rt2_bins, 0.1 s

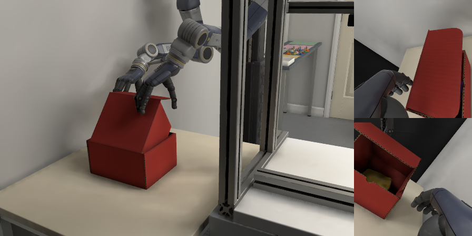R 453 -243 155, 31 9 -95, 95 0 32, 74, tips 15 2 124, 21 91 126, 4 92 125, -13 92 121, -27 92 108. L 611 -13 219, 2 5 -100, -68 73 2, 87, tips 15 3 124, 21 -103 124, 4 -96 125, -13 -97 122, -27 -97 106. Base. Camera 1451 560 549, -81 -49 -34, -51 86 -3

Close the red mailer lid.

0 121 128 128 127 127 130 57 128 128 128 128 128 128 128 128 128 128 128 128 128 128 128 127 127 130 133 135 136 29 128 128 128 128 128 128 128 128 128 128 128 128 128 128 128 128 128 128
